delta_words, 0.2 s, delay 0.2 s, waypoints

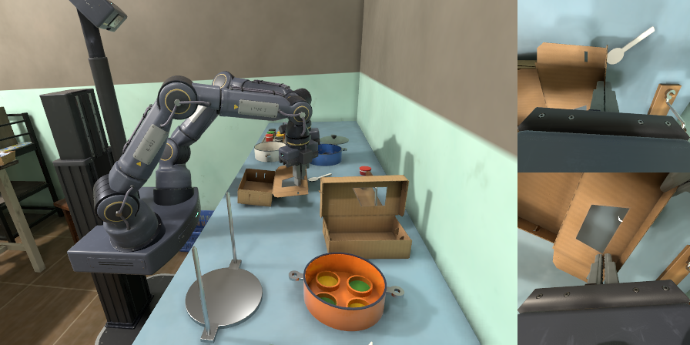R 102 377 841, 3 99 11, 87 -8 48, 3. L 141 376 973, 11 99 -1, 99 -11 -12, 0. Base. Camera 457, -2 38 93, 100 6 0

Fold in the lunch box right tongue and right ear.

R near 2 ccw 2 close 3 L right 0 cw 1 close 1 B500501500
